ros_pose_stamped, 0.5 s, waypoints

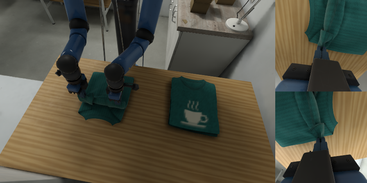R 532 -83 115, 7 0 -100, 100 0 7, 5. L 534 110 115, 7 0 -100, -100 0 -7, 6. Base. Camera 844 250 787, -50 -7 -86, -19 98 3
right_pose: {position: {x: 0.5319, y: -0.0831, z: 0.1152}, orientation: {x: 0.708, y: 0.706, z: 0.024, w: 0.024}}
right_gripper: {position: 0.0053}
left_pose: {position: {x: 0.5335, y: 0.1101, z: 0.1150}, orientation: {x: -0.708, y: 0.705, z: -0.024, w: 0.025}}
left_gripper: {position: 0.0063}
base: {forward: 0.0000, left: 0.0000, turn_left: 0.000}

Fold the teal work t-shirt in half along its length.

right_pose: {position: {x: 0.5435, y: -0.0837, z: 0.0720}, orientation: {x: 0.708, y: 0.706, z: -0.025, w: -0.024}}
right_gripper: {position: 0.0003}
left_pose: {position: {x: 0.5464, y: 0.1100, z: 0.0722}, orientation: {x: -0.708, y: 0.705, z: 0.024, w: -0.024}}
left_gripper: {position: 0.0068}
base: {forward: -0.0001, left: 0.0000, turn_left: 0.000}
